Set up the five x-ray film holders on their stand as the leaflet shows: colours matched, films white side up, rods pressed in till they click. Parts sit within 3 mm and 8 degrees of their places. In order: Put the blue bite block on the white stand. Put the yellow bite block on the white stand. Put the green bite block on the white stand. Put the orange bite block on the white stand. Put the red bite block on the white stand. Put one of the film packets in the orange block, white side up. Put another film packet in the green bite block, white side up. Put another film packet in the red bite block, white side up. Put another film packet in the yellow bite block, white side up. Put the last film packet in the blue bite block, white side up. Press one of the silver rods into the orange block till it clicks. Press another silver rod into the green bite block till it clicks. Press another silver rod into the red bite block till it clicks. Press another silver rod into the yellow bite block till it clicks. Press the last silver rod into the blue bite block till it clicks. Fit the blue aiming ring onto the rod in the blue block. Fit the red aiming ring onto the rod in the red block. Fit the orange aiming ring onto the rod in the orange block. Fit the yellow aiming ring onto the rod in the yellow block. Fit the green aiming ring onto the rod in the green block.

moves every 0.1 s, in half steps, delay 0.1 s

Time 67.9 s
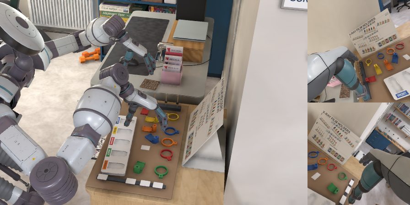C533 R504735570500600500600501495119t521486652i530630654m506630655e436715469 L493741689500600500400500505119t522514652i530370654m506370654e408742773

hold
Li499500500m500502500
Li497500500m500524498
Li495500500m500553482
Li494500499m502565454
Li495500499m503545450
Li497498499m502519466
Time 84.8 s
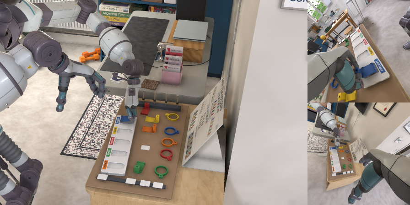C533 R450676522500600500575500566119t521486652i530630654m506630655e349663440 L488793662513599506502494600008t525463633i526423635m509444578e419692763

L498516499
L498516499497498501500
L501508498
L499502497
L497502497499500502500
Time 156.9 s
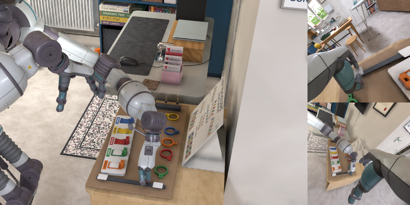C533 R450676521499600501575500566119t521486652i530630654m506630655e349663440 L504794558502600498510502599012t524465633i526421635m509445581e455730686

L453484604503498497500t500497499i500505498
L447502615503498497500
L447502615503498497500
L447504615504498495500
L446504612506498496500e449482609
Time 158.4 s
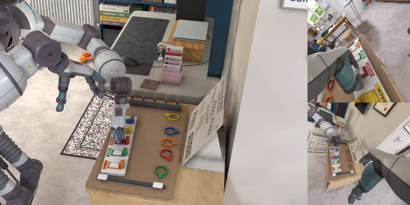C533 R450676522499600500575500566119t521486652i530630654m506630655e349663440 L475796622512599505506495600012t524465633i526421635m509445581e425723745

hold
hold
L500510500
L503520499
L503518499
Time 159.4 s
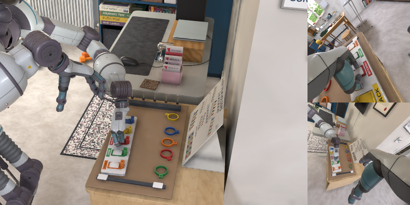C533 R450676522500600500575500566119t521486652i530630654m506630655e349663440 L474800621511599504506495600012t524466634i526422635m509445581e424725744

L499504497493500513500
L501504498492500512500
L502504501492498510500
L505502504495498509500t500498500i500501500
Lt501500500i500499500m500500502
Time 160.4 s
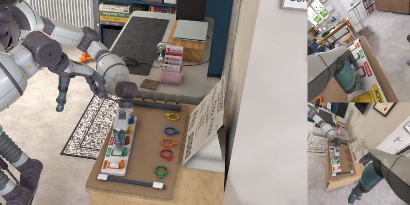C533 R450676522499600500575500566119t521486652i530630654m506630655e349663440 L474801621501600498505502600013t524465632i526417635m509446592e424726744

hold
hold
hold
L500482500e507486505
L504460495t500505501i500498500
L523444470500502500500t500503500
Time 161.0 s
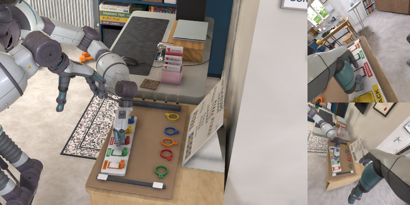C533 R450676522499600500575500566119t521486652i530630654m506630655e349663440 L475797621501600498505502600018t524469634i526416635m509445593e425724745

L542448441t500500499
L560466413
L571486402500502500500
L572500398
L572502398e564510395
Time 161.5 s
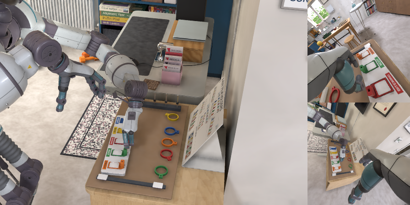C533 R450676521499600500575500566119t521486652i530630654m506630655e349663440 L490790600501600498507502600018t524469633i526415635m509445593e441726725

L569506399500502500500e559506393
L571504400e554504390
L571506400499502497500e546504387
L571506400499502497500e543500384
L569506401
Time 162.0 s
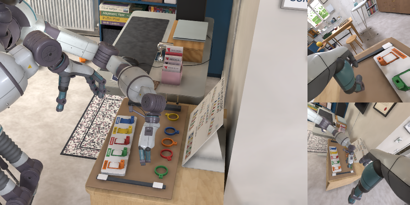C533 R450676522499600500575500566119t521486652i530630654m506630655e349664440 L508791574499600498509502600018t524469633i526415635m509445593e454727696

L567506407
L558504419499502497500
L547504432
L536504451
L525502466
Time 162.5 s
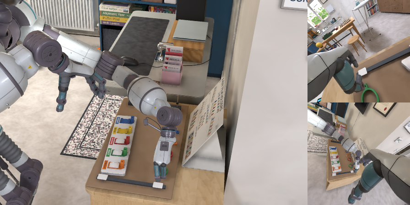C533 R450676521499600500575500566119t521486652i530630654m506630655e349664440 L521792555499600497511503599018t524469633i526415635m509445593e460725670

L512502483
hold
hold
hold
L491514501
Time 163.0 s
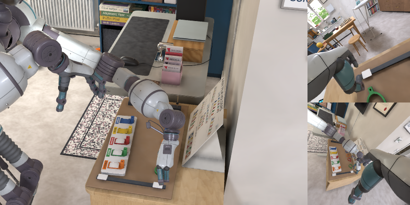C533 R450676522499600500575500566119t521486652i530630654m506630655e349664440 L523792553500600497510503599018t524469633i526415635m509445593e460725667

L482530502
L478542503
L480542502
L489536500
L496528501
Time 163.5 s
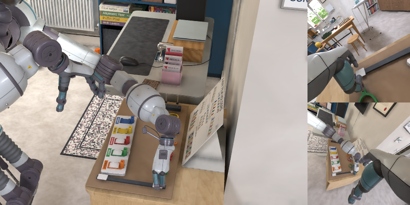C533 R450676522499600500575500566119t521486652i530630654m506630655e349664440 L519801553500600497510503599018t524469633i526415635m509445593e458730668

L500514500
hold
hold
Lt500499500i500501500
Lt500495500i500505500
hold
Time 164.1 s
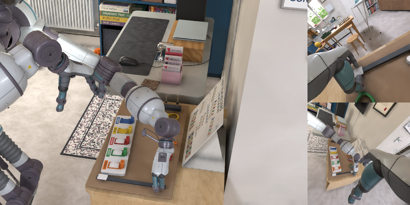C533 R450676522499600500575500566119t521486652i530630654m506630655e349664440 L519803553500600497510503599016t524467633i526417635m509445593e457730667

Li500505500
Lt500500501i500501500
Lt500501499i500502499m500500499
Lt500499499i500503499m500501496
hold
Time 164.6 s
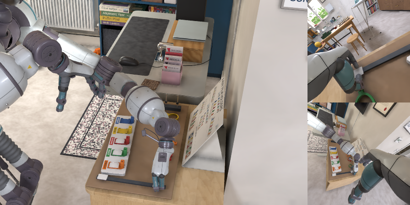C533 R450676522499600500575500566119t521486652i530630654m506630655e349664440 L519803553500600497510503599013t524466633i526420635m509446591e457730667

Lt500497499i500503499m500500496
Lt501496499i501504499m500500496
Lm500500496
L500496500m500500496
L500478500m500500496
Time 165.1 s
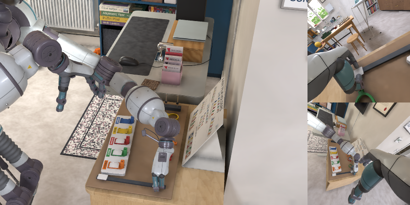C533 R450676522499600500575500566119t521486652i530630654m506630655e349664440 L519803553500600497510503599012t525466634i526420635m509446584e457730667

L499454504
L490432522501500498500t500496498m500499498
L479430548501498496500
L463452580501496496500
L453482604
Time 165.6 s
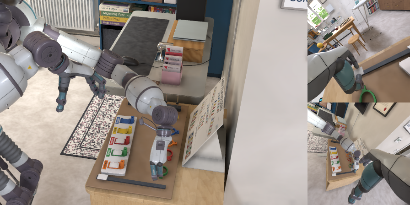C533 R450676521500600501575500566119t521486652i530630654m506630655e349663440 L515789562504600498509502600012t525466633i526420636m509445581e459725683

L447502615503498499500
L447504615503498499500
L447504615503496499500
L446506617503496499500e450490618
L446504617503498497500e447484615
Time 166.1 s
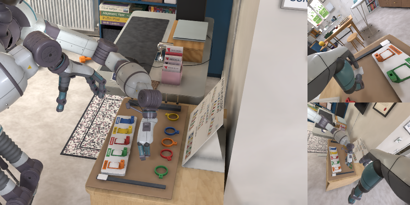C533 R450676522500600501575500566119t521486652i530630654m506630655e348663440 L501789591507600500506500600012t525466633i526420636m509445581e448725715

L444506616503498497500e442482611
L444508616503498499500e435484606
L447504615503496499500e432478603
L447504615503496499500e427474599
L448504613503498499500e425470592
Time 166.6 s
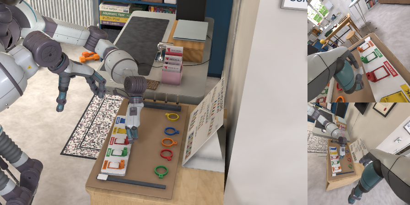C533 R450676522500600501575500566119t521486652i530630654m506630655e349663440 L487790620510599502503498600012t525466633i526420636m509445581e431720742

L453504604503498499500e429468581
L459508592503498499500e436470569
L469518570503498499500e449480550
L478526550e462490531
L487530525e480500514
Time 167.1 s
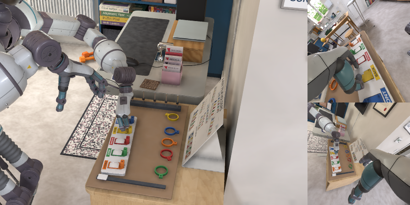C533 R450676522500600501575500566119t521486652i530630654m506630655e349663440 L478793641512599503501496600012t525466633i526420636m509445581e415714758

L496526511
L500518500
L503508499
hold
hold
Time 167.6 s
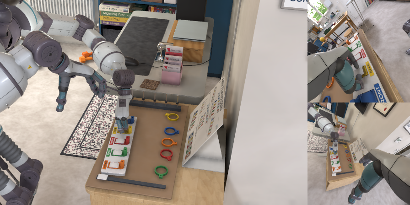C533 R450676522500600500575500566119t521486652i530630654m506630655e349664440 L477797643512599504501496600012t525466633i526420636m509445581e415715758

hold
L499508497
L499518497500498500500
L499518497
hold
L497502497
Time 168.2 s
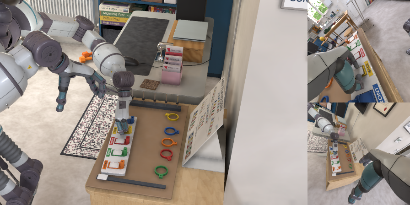C533 R450676522499600500575500566119t521486652i530630654m506630655e349664440 L477800642512599504501496600012t525466633i526420636m509445581e415716757

L495502496
L495502496496500505500
L499502497492500510500
L500504500492500512500
L502504501493500513500
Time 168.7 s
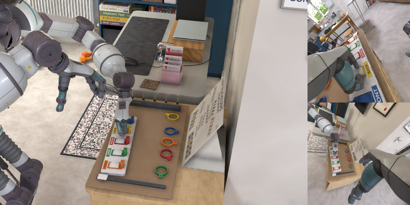C533 R450676522500600500575500566119t521486652i530630654m506630655e349664440 L476800642507600501501499600012t524465633i527421636m509445581e415717757

L502504501494500511500
L504502501495500507500t501497499
L504502501t500499500i500501500
L503502499499500502500t500501500i500499500
hold
